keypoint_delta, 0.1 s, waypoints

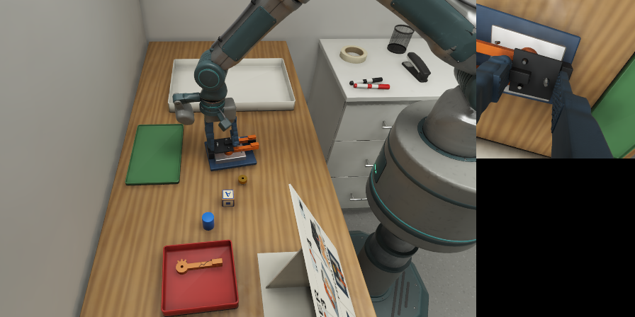R -55 681 701, -2 100 0, -98 -1 -22, 54. Base. Camera 736, 2 73 69, 100 -3 0

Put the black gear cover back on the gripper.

R500500500514500503486500497 B500500500
